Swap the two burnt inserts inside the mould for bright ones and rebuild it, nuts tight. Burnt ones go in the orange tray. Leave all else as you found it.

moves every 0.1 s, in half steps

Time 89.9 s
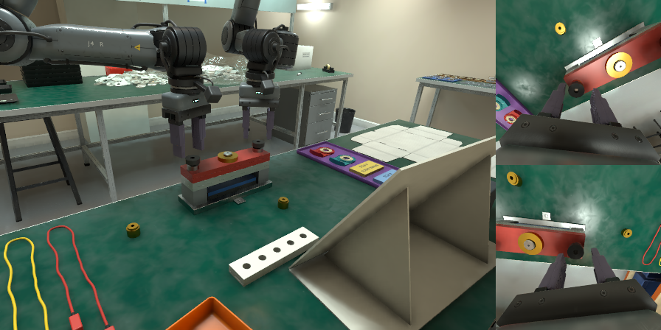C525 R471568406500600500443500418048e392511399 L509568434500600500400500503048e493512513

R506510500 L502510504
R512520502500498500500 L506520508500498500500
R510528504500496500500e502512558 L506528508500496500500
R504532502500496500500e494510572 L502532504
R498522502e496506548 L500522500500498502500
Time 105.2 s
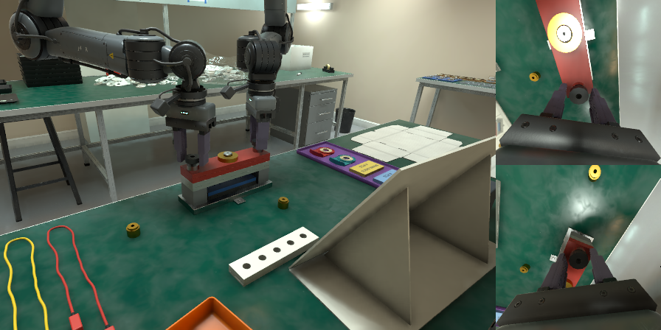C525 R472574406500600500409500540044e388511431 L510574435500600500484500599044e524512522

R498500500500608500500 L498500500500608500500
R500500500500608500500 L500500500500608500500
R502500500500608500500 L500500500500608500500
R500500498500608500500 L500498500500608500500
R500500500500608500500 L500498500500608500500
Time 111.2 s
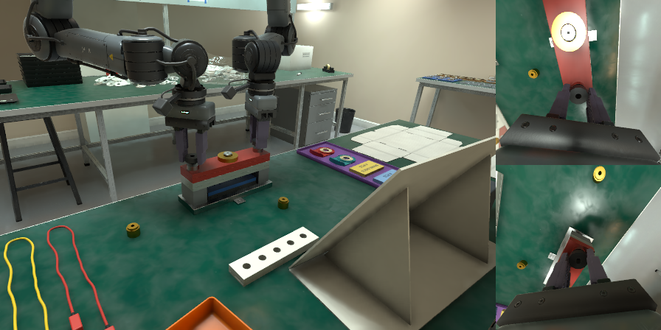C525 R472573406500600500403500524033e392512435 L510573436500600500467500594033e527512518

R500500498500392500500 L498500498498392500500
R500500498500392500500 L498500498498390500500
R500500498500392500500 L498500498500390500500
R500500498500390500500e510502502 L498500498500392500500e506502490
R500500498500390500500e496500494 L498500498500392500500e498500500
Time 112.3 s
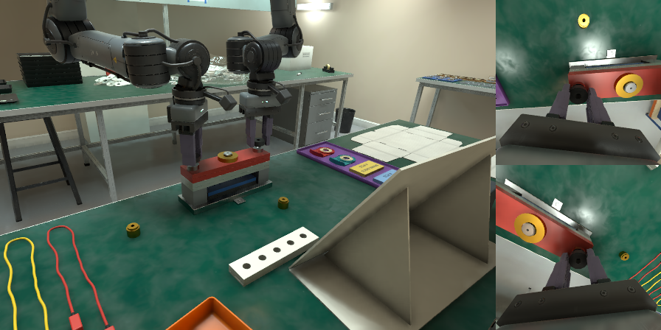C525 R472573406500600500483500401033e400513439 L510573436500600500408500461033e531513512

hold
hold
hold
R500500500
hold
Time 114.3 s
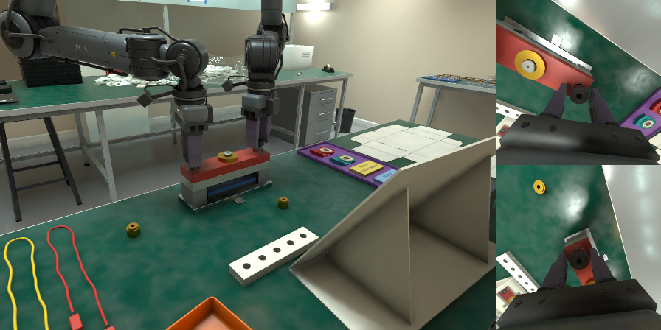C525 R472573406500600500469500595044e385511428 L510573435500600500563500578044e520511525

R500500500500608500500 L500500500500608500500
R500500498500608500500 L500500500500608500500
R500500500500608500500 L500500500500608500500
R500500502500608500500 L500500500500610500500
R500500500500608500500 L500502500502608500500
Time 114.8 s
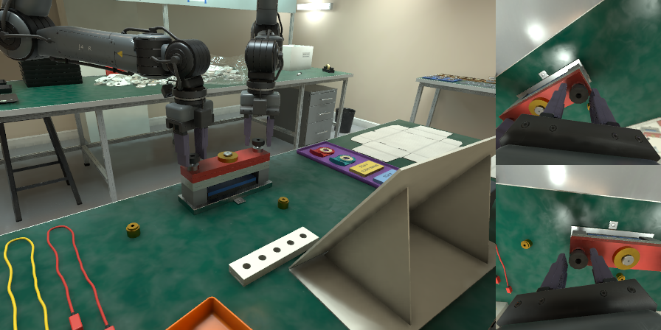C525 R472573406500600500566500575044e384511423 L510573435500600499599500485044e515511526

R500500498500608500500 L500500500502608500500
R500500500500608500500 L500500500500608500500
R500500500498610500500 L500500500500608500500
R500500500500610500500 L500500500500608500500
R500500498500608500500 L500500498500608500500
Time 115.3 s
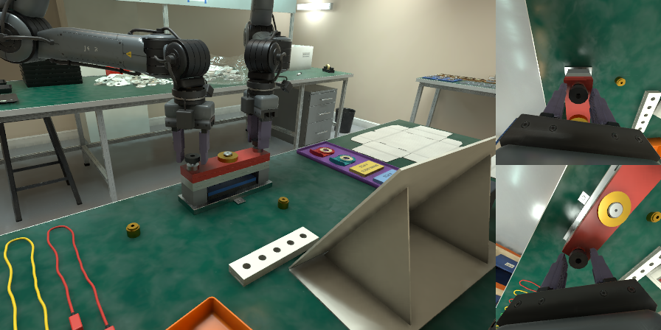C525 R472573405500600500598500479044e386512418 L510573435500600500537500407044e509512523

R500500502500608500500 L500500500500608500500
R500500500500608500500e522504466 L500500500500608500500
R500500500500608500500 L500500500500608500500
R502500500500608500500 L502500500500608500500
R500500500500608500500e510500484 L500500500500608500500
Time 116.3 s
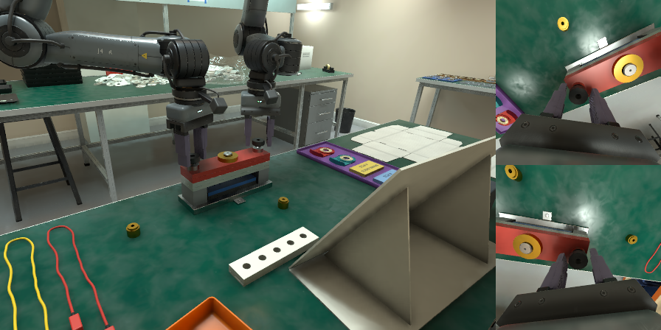C525 R472573406500600500446500416044e393513409 L510573435500600500400500499044e502513515

hold
R502500500500500500460 L500500500500500500460
R502500500500500500460 L500500500500500500460
R500500500500500500460 L500500500500500500460
hold
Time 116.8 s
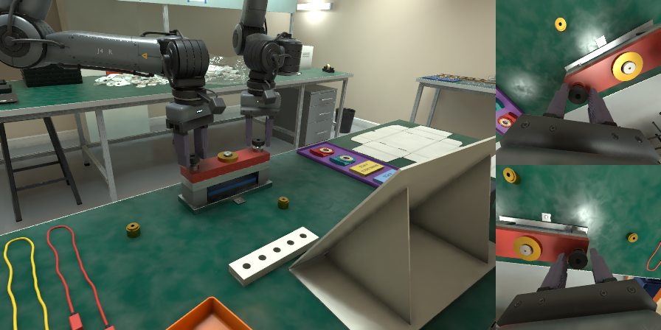C525 R472573406500600500445500417044e393513409 L510573435500600500400500501033e502513515

L500500500500500500467
R500500500500500500464
hold
hold
R500500500500492500500 L500500500500492500500
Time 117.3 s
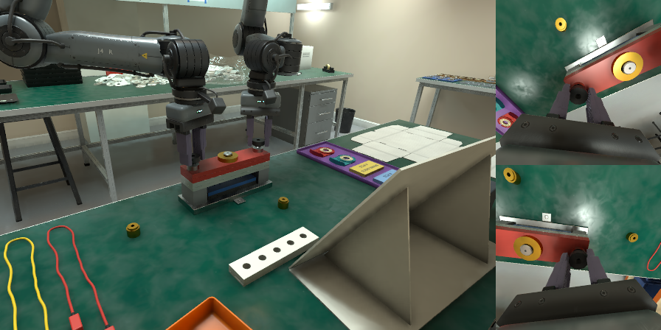C525 R472573406500600500445500416033e393513409 L510573435500600500400500500033e502513515

R500500500500454500500 L500500500500454500500
R500500500500412500500 L500500500500412500500
R500500500500394500500 L498500500500394500500
R500500498500390500500 L498500500500390500500
R500500498500392500500 L498500500500392500500
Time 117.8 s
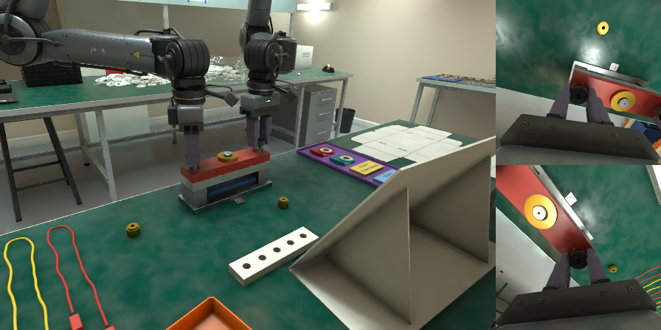C525 R472573406500600500529500404033e389513414 L510573435500600500435500424033e507512520

R500500498500392500500 L498500500500392500500
R500500498500390500500 L498500500500390502500
R500500498500392500500 L498500500500390502500
R500500498500392500500 L498500500500392500500
R500500498500390500500 L498500498500392500500
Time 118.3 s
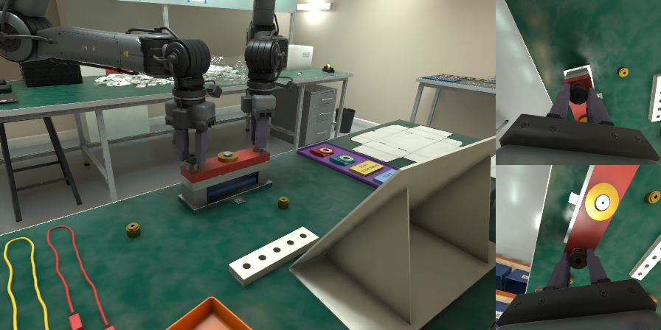C525 R472573406500600500597500477033e385511420 L510573436500600500533500406033e512511524

R500500498500392500500 L498500498500392500500
R500500498500392500500 L498500498500392500500
R500500498500392500500 L500500498500392500500
R500500498500392500500 L500500500500390500500
R500500498500392500500 L500500500498390500500
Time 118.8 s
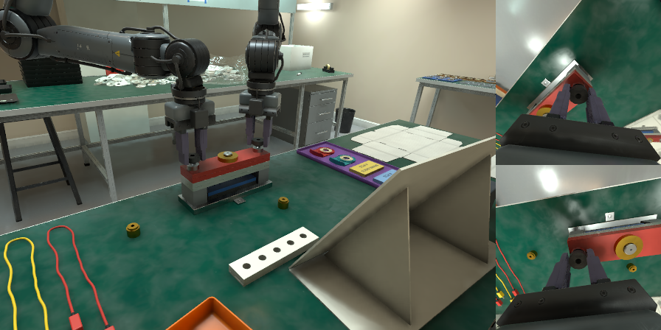C525 R472573406500600500569500572033e384511425 L510573436500600500598500482032e517511525

R500500498500390500500 L500500500500392500500
R500500498500390500500 L500500500500392500500
R500500498500392500500 L498500500500392500500
R500500498500392500500 L498500500500390500500
R500500498500392500500 L498500500500392500500
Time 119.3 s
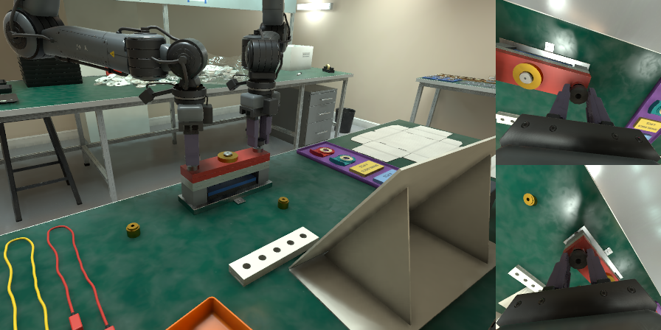C525 R472573406500600500472500596033e386511430 L510573436500600500565500576032e522511524

R500500498500392500500 L498500500500392500500
R500500500500392500500 L498500500500392500500
R500500500500392500500 L498500498500392500500e520506476
R500500500500390500500 L498500498500392500500
R500500500500390500500 L498500498500392500500
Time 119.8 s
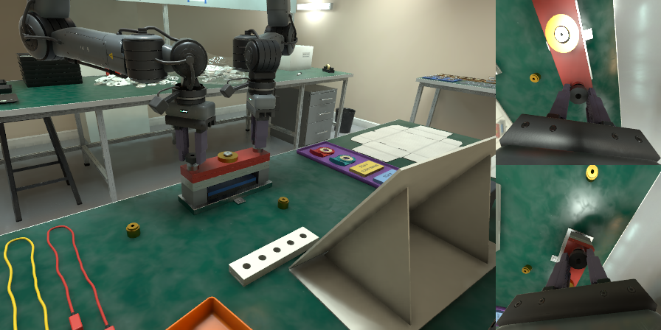C525 R472573406500600500403500524033e391512434 L510573436500600500467500594032e527512519

R500500500500392500500 L498500498500392500500
R500500500500392500500 L498500498500392500500
R500500498500392500500 L500498500500390500500
R500498500500392500500 L500498500500390500500e512502484
R500498500500392500500e520502516 L500498498500392500500e506500492
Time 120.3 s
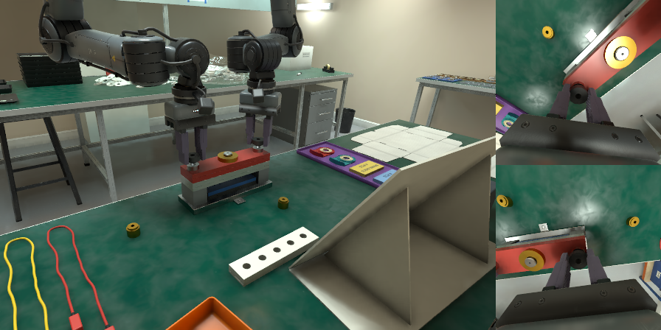C525 R472573406500600500431500428033e398513438 L510573436500600500402500518032e532513513

R500498500500392502500e508500508 L500498500500392500500e506500494
R500498500500400502500e502500506 L500498498500400500500
R500496500500438500500 L500496498500438500500
R498496500500478500500e496498502 L500496500500478500500
R498498500
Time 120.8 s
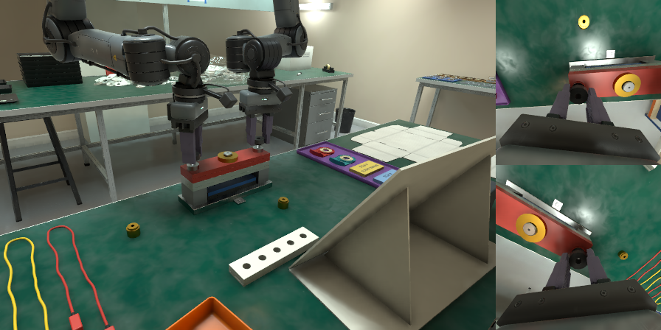C525 R472572406500600500483500401033e399513440 L510572436500600500408500460032e534513510

hold
hold
hold
R500488496500504498500 L502488500500504500500
R500478490500510500500 L508478504500506500500
R496480468500524500500 L526480520500512500500e522488528
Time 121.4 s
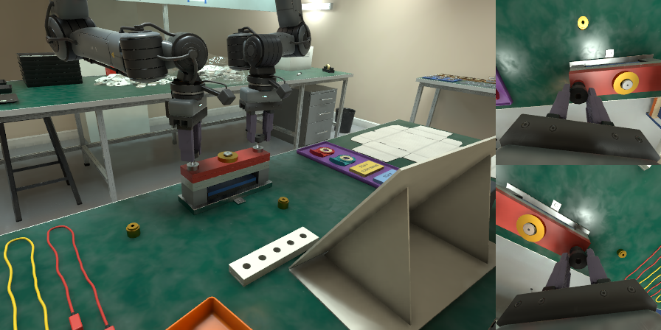C525 R472570405500600500479500402033e401512443 L511570436500600500407500463032e538512510

R492488444500538500500 L542488534500520500500e490488560
R486500422500550500500 L552504544500526500500e452490574
R484512408498556500500 L558522546500530500500e406494574
R484528408498556500500 L550544536498530498500e346498552
R486542416498556500500 L540566530500530498500e306494514
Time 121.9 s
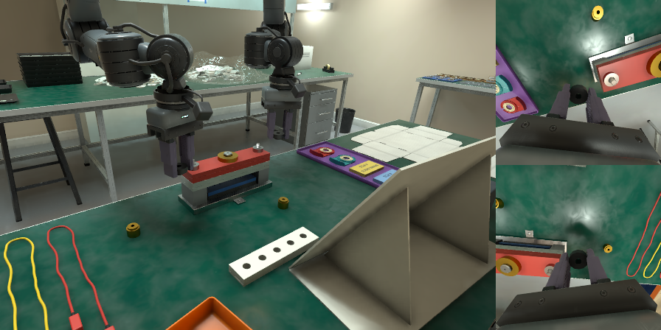C525 R469572384500600501438501422033e408514442 L525573446499600499401499486032e517510527

R486552418498556500500 L532584528502530498500e308484478
R486560418498556500500 L526594526500530498500e344482452
R490564428500556500500 L516590518500530498500
R492566440500554500500 L504580508498526498500
R496568460498548500500 L502560500498516498500
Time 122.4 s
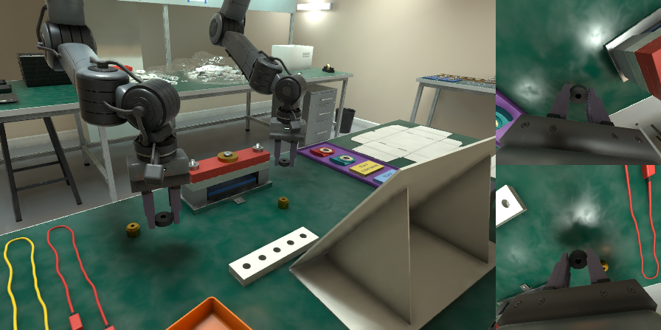C525 R465588364500600501406500465033e405516423 L531596452500600500401500514032e482507517

R496570480498544500500 L498538498498508500500
R498558496498530498500 L498518498
R500538502498514498500
R500518500
R500506500
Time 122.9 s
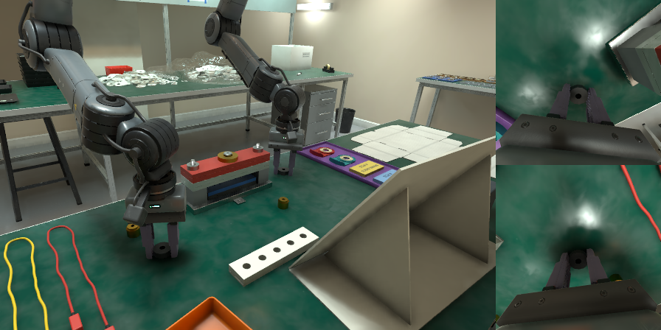C525 R465601362500600500401500487033e401516416 L530601452500600500402500517032e481507514

R500502500500500500500
hold
R500502500500500500513 L500502498500500500514
hold
hold
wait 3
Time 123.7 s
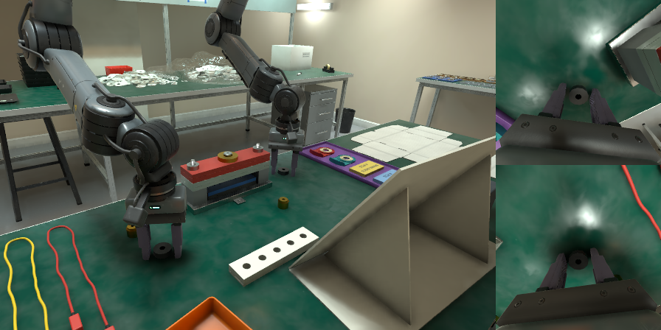C525 R465602362500600500401500487046e401516416 L530602452500600500402500517046e481507514

R500498500 L500498500
R500488500 L498484500
R500474500 L498466500500502500532
R500458500 L498442498500510500500
R500444502 L494420492500520500500
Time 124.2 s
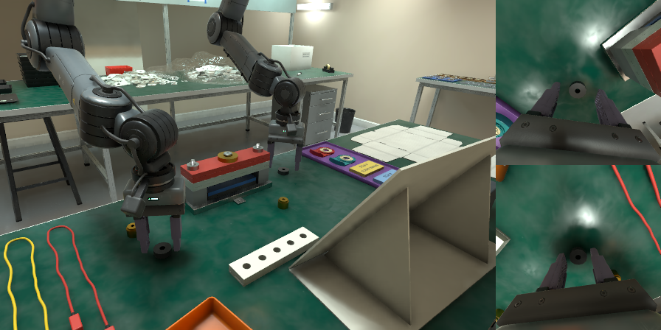C525 R464596361500600499401500487046e402516419 L530594451500600499402500521075e483507519

R500448502 L484410484500528500500
R502462500 L472412476500530500500
R502478498 L460422468502530500500e662510534
R500492498 L454434462502530502500e648506502
L442456454502530502500e604510468
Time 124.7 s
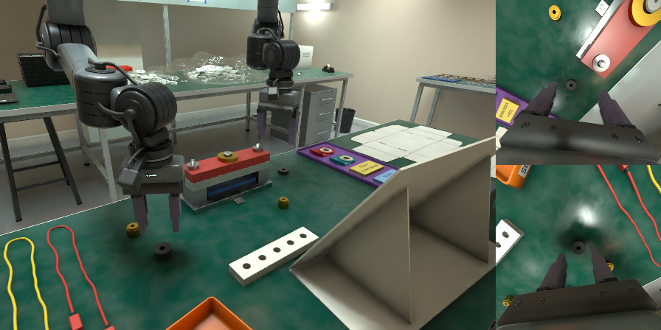C525 R465587361500600499401500487046e405516424 L522572444501600500412501547078e520509530

L430478446500530502500e564516444
L424492440500530502500e534520430
L424498436500528502500e512524424
L424500436500528500500e494522424
L424498438500528500500e482520426
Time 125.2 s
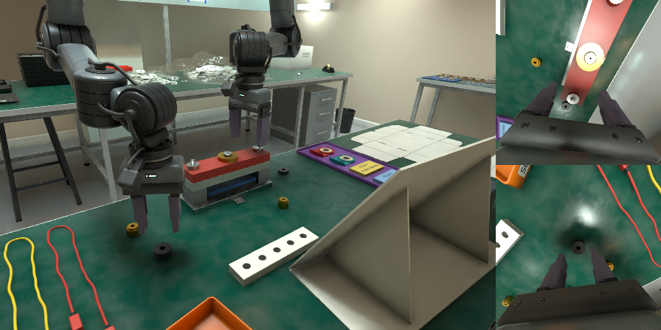C525 R465587361500600499401500487046e405516424 L501569429501600500428500569078e530514511

L438500450500524502500e478514442
L458504464500518502500
L478504482
L494502494498504500500
hold
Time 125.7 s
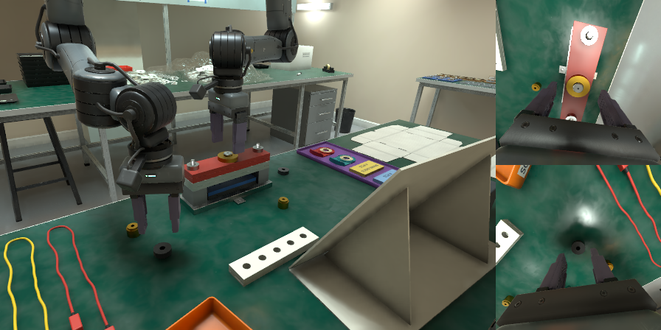C525 R464587361500600499401500487046e405516424 L491570421500600500438500579078e526516502

L500500500
hold
L500512500
L502526502
L500538502
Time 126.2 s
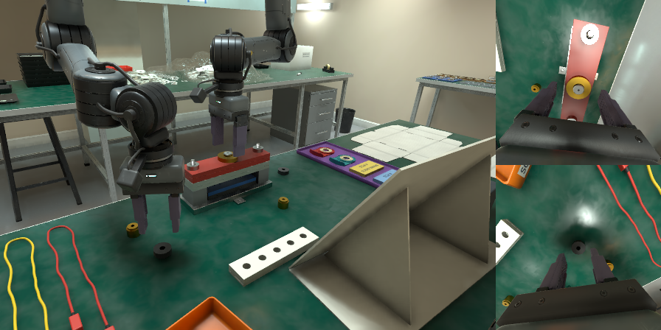C525 R465587361500600500401500487046e405516424 L491572421500600500438501579078e525516503

L500546500
L500544500
L500536500
L500520500
L500508500500500500500
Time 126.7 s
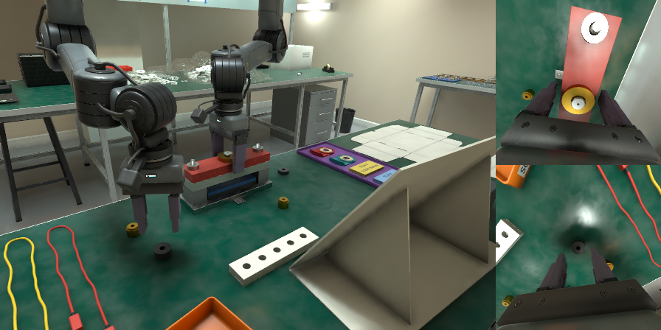C525 R464587361500600500401500487046e405516424 L491582421500600500438500579078e518516504

hold
L500500500500500500460
L500498500500500500460
L500498500500500500460
hold
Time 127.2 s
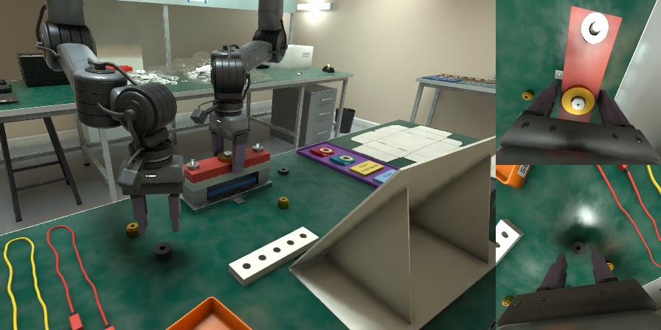C525 R465587361500600500401500487046e405516424 L491582421500600500438500579067e518516504

L500500500500500500460
L500500500500500500460
L500500500500500500490
L500500500500500500490
L500500500500500500490
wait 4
L500490500
L500480500
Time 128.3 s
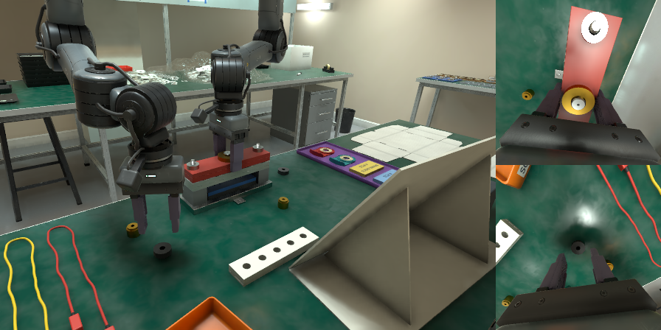C525 R464587361500600500401500487046e405516424 L491582421500600500438500579058e518516504

L500464498
L500454498
L500450498
L502444500
L508448504
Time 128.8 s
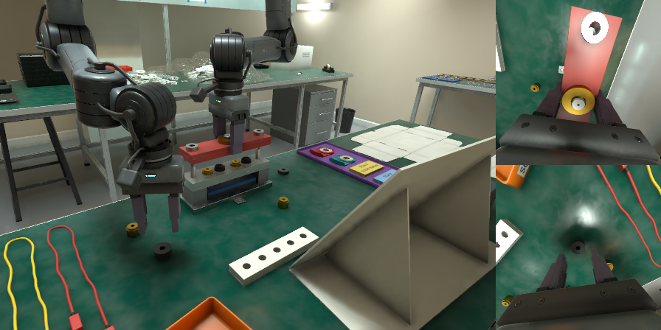C525 R464587361500600500401500487046e405516424 L492570421500600500438500579058e526516502

L516460508
L530476520
L544488530
L560494542
R502498502500502500496 L572494550
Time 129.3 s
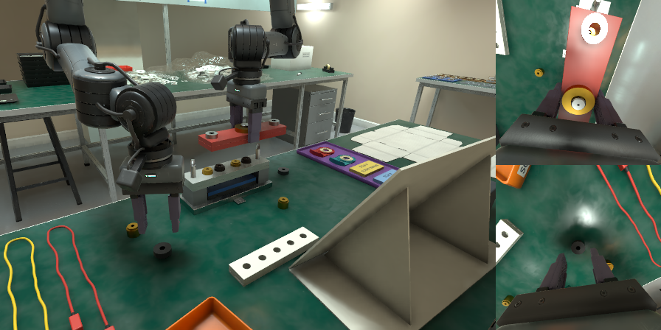C525 R464587361500600500401500487046e405516424 L503566429500600500438500579058e531514510

R506488514500508500500 L578496554
R512478532500518500500 L578498554
R520464552500530500500 L578498556
R526450566500540500500 L578496554
R530444574500544500500 L578496554e430484548
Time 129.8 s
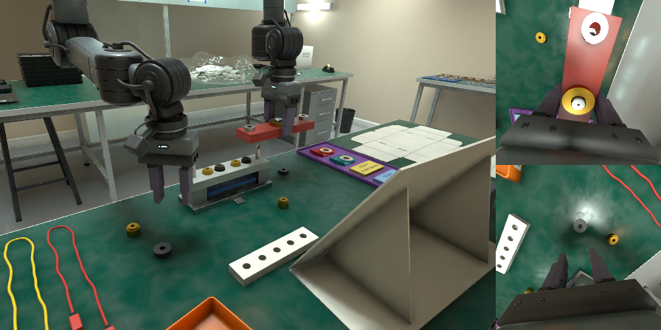C525 R470577374500600499401501514042e404515432 L525566444500600500439500579058e523508530

R530446578502546500500e472492522 L580496552e416486532
R530456582502546502500e464492502 L580496554e418490512
R534470588500546500500e464494484 L580496554e426494494
R538482590500546500500e470498470 L574496548e436500480
R536490592500546500500e482502462 L562496542500498500490e450504472
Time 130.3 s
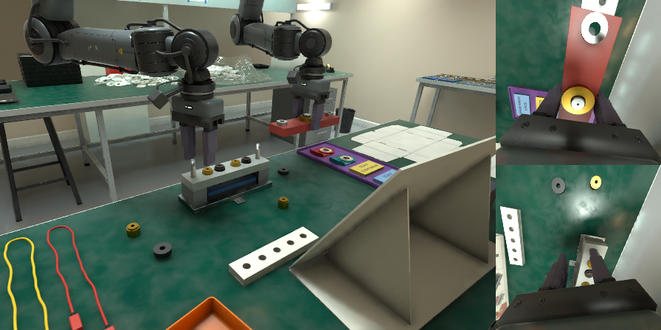C525 R479568398500600500417500555042e395514431 L546566458500600500439500579058e499506532

R536494590500546500500e494504458 L546496534502498500490
R534496588502542500500e504504460 L532496522502498500490
R528498570502534500500e510504472 L518496510
R520500546500524500500
R510500522
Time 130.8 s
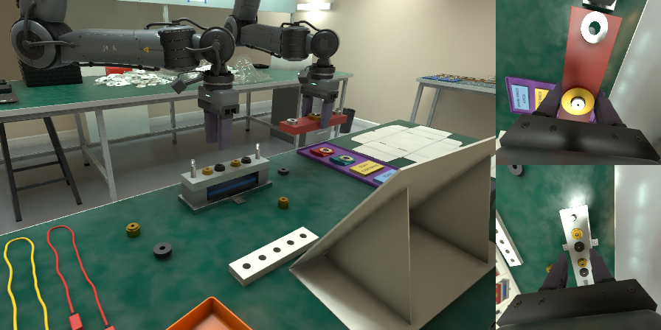C525 R486567417499600499438500578042e396515421 L551567462500600500438499579058e495507528

hold
R502500502
hold
hold
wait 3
R502498500
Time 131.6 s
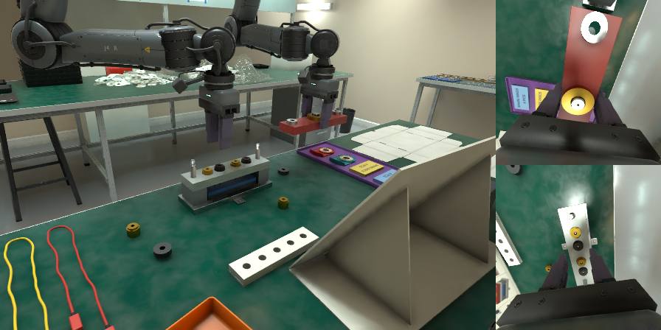C525 R486567417500600500438500578042e396515421 L551567462500600500438499579058e495507528

hold
hold
hold
R518502512
R536504526500502498500
R554506542
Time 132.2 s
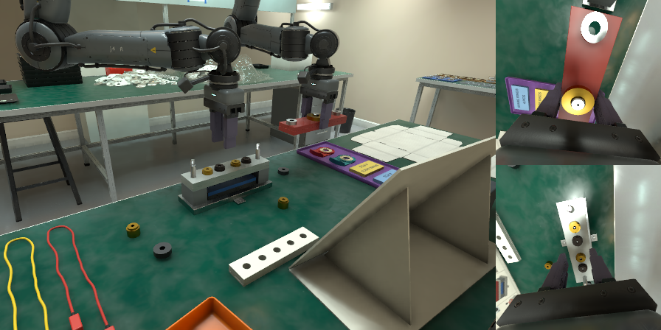C525 R490567420500600500438500579042e399516420 L551567462500600500438499579058e495507528

R564508550
R558518544
R542530532
R520548516502500500500
R508558506
